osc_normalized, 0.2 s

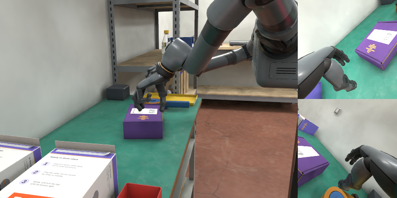R 573 -195 921, 48 32 -82, 68 46 57, 60, tips 17 8 123, 27 85 125, 6 85 124, -13 40 66. L 472 211 922, 0 -2 -100, -100 10 0, 60, tips 17 -8 123, 27 -85 125, 6 -85 125, -13 -40 66. Base. Camera 209 1071 1199, 29 -92 -27, -96 -29 -3

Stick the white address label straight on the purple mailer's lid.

[-0.008, 0.000, 0.006, 0.000, 0.000, 0.000, -0.27, 0.000, 0.000, 0.000, 0.000, 0.000, 0.000, 0.000, 0.000, 0.000, 0.000, 0.000, 0.000, 0.000, 0.000, 0.000, 0.000, 0.000, 0.000, -0.26, 0.000, 0.000, 0.000, 0.000, 0.000, 0.000, 0.000, 0.000, 0.000, 0.000, 0.000, 0.000, 0.000, 0.000, 0.000]
